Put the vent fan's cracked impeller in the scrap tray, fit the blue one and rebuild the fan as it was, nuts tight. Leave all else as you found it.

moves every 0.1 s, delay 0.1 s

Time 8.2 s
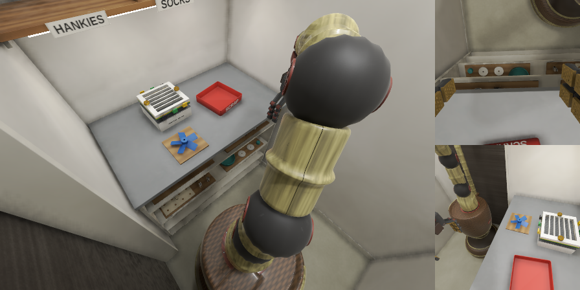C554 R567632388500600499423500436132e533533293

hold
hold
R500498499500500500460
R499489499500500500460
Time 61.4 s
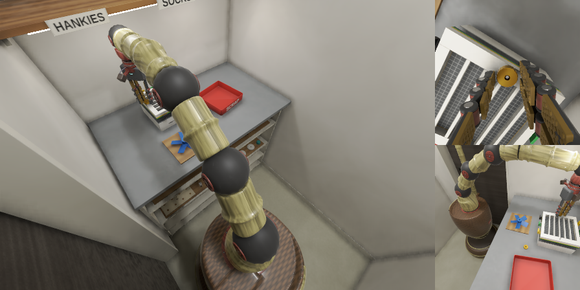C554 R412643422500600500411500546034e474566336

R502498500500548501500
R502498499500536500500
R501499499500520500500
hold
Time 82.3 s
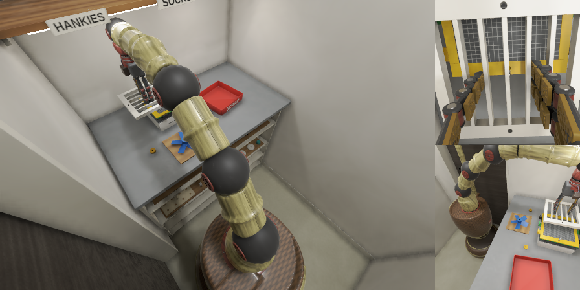C554 R407638418500600501564500424061e472565333

R457498463
R461498466
R469502472
R479509480
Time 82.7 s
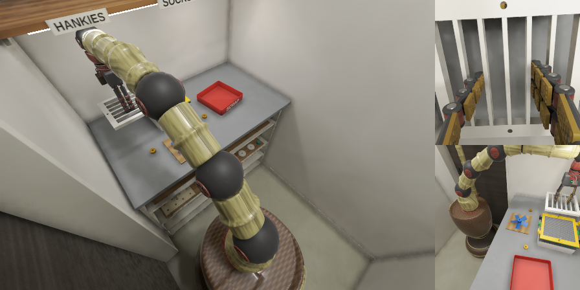C554 R390638404500600501564501424061e464566328

R488523488
R494538494
R495550495
R495554495
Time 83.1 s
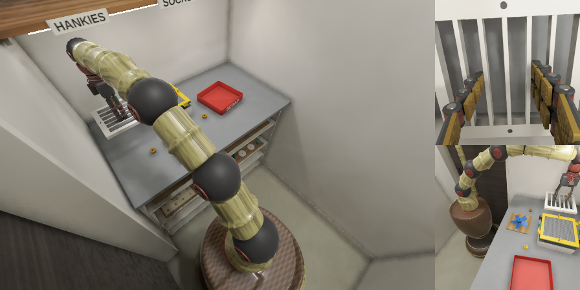C554 R385647400500600501564500424061e462568327

R496550495
R499540497
R501527499
R501516500
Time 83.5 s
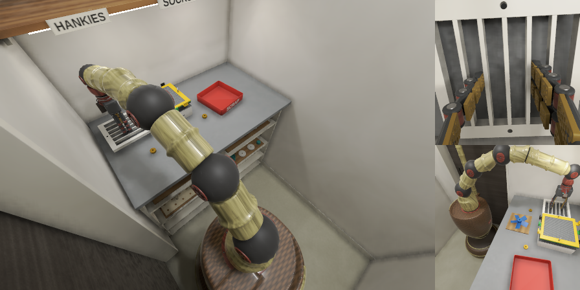C554 R383669398500600501564500424061e459574328

R502508500
R501503499
hold
hold
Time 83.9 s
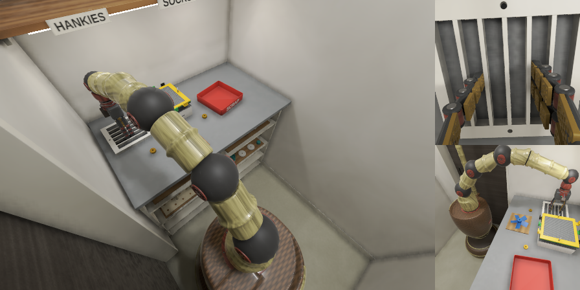C554 R383673398500600500565500424061e458575329

hold
R502499500500500500510
hold
hold
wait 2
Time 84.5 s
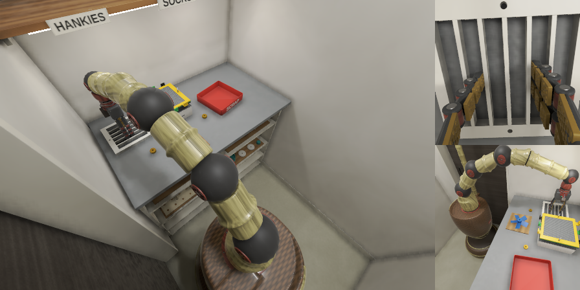C554 R383673398500600500565500424065e458575329

hold
R501496500
R502488500
R504478500
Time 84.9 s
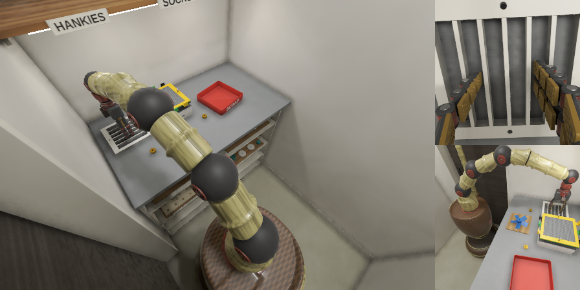C554 R383673398500600500565500424071e459575329

R512468503
R522463506
R532459510
R537457512
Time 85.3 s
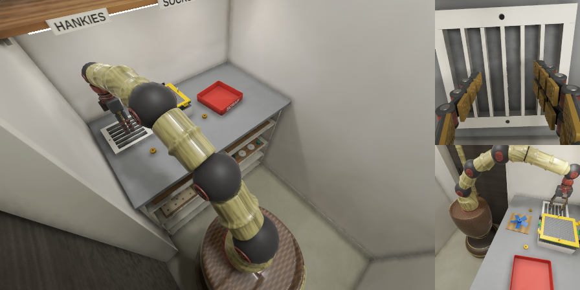C554 R388661400500600500565500424071e465567327

R539457513
R540459513
R543465514
R548472515
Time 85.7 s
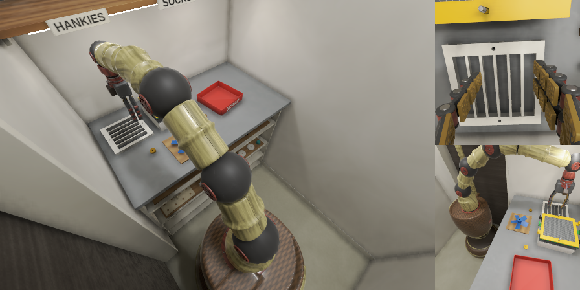C554 R403645405499600500565501424071e475559326

R551482517
R554490518
R555496519
R555498519
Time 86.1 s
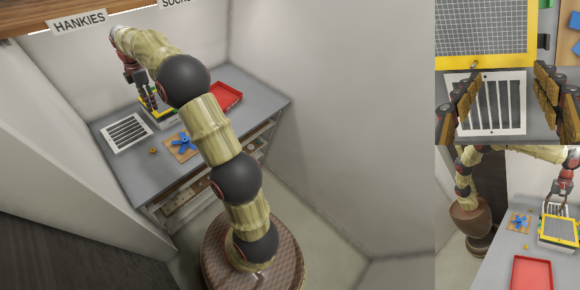C554 R423639412499600500565500424071e486553326

R555499518
R554499517
R551498516
R546498515501500499500
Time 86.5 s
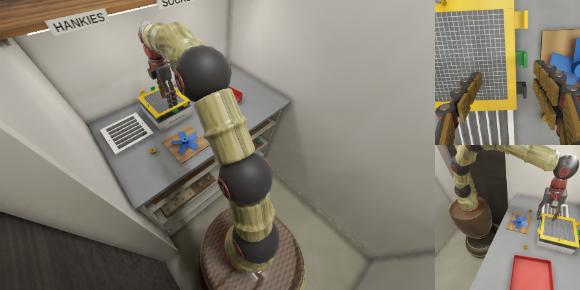C554 R445639419499600500565500424071e495550327

R535499512
R523498507
R511498503
hold
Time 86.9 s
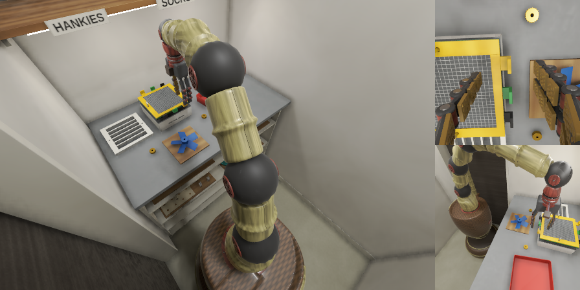C554 R458639424500600500565501424071e499549328

hold
hold
hold
R501505498500500500460
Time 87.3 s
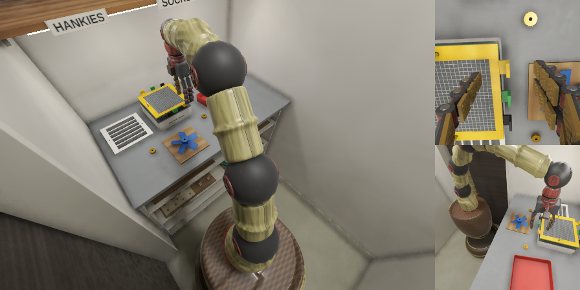C554 R458639424500600500565500424071e499549328

R501512498500500500460
R500518498500500500460
R500518499500500500500
R500514498
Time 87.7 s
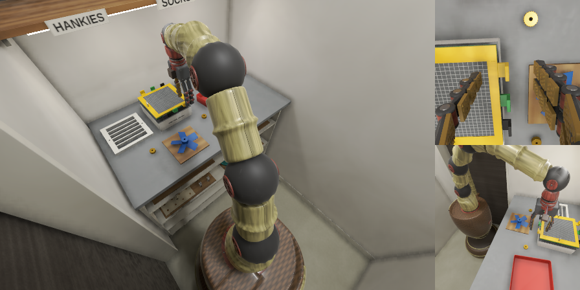C554 R458644424500600500565500424070e498551329

R500509499500500500460
R500503499500500500460
R500501499500500500467
hold
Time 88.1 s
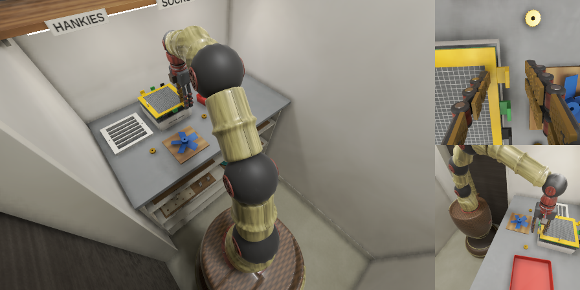C554 R458648423500600500565500424044e498551330

hold
hold
hold
hold
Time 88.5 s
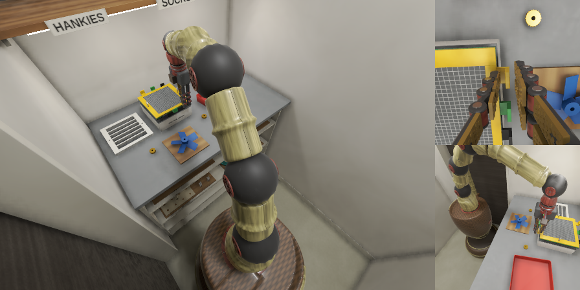C554 R458648424500600500565500424020e498551330

R501498498500500500480
hold
hold
R500498499
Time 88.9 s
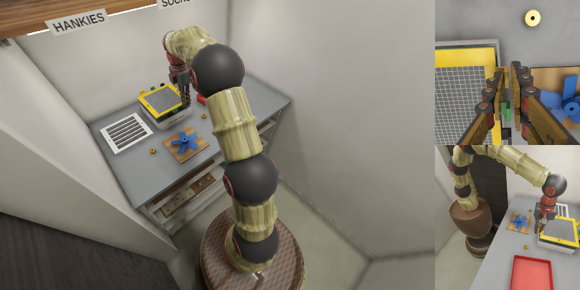C554 R458648423500600500565500424006e498551329

hold
hold
hold
hold
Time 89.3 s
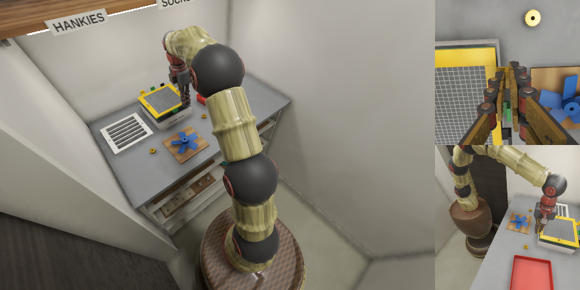C554 R458648423500600500565500424005e498551329

R500493499
R500484499
R500472499
R500463498
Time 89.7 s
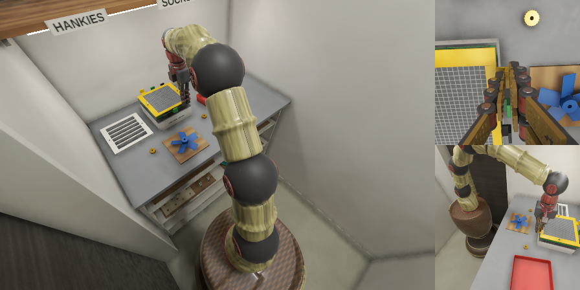C554 R458643423501600500565499424005e499550328

R495464493
R486474486
R475486478
R465495471
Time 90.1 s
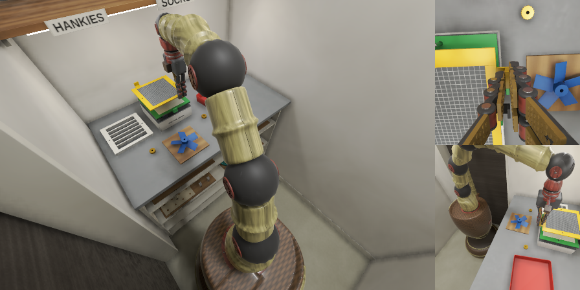C554 R453633419501600500565500424005e497547325

R459501465
R456503462
R456503462
R457502462
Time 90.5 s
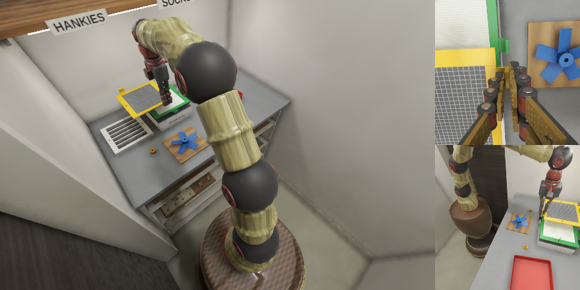C554 R436634405501600500565499424005e492546318

R458502464
R460502465
R466505470
R475510478500500502500
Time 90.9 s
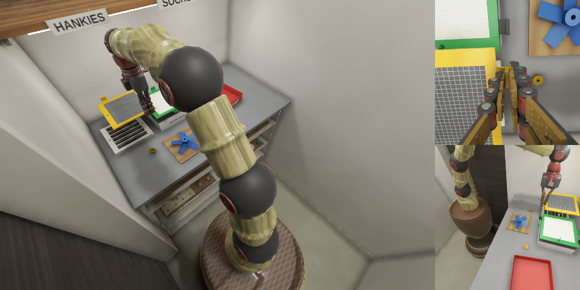C554 R419636392501600500565499424005e487545313

R485521486
R491535492
R494546494
R494552494
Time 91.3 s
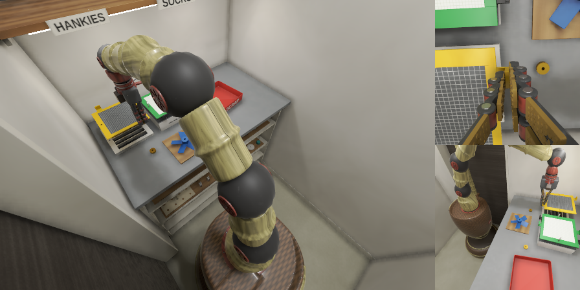C554 R414649387500600500565500424005e483548314

R495547495
R497537497
R500524499
R501515499
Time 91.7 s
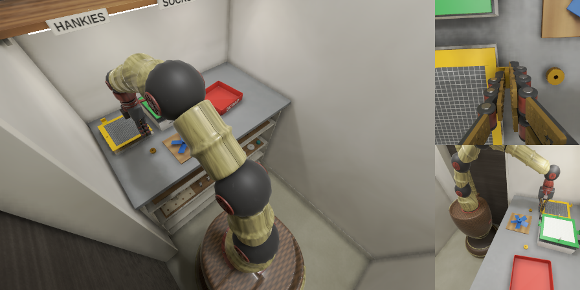C554 R412666386500600500565500424005e479553316

R501508500
hold
hold
hold
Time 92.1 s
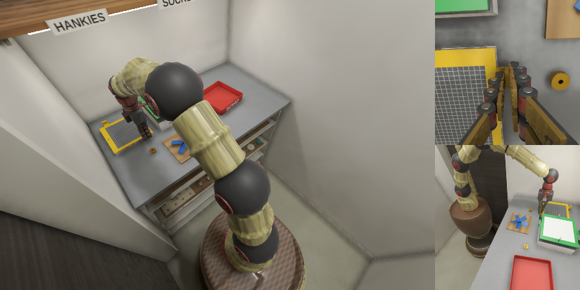C554 R412668386500600500565500424005e479553317

hold
hold
R502499500
hold
hold
R502499500500500500514
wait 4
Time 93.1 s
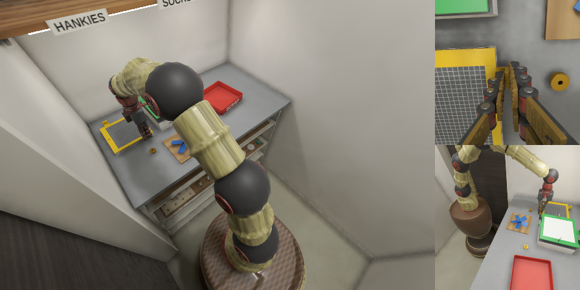C554 R412668386500600500565500424012e479553317

hold
hold
R501498500
R501493500
R501484500
